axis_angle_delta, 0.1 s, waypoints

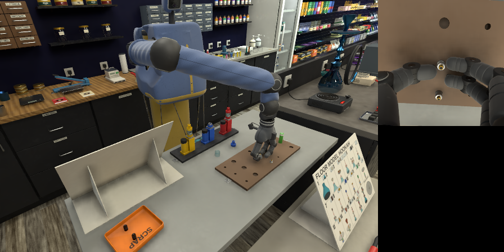R 799 101 14, -1 0 -100, -22 97 0, 12, tips 0 -18 158, 15 17 160, -15 17 160. Base. Camera 1379 -538 640, -80 37 -48, 44 89 -5

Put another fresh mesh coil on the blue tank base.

position: 0.0 0.0 0.0; rotation: 0.59 -0.80 0.02 0.5; gripper: 0.6; thumb: 0.0 0.3 0.0; index: 0.0 -0.5 0.0; middle: 0.0 -0.4 0.0
base: 0.0 0.0 0.0
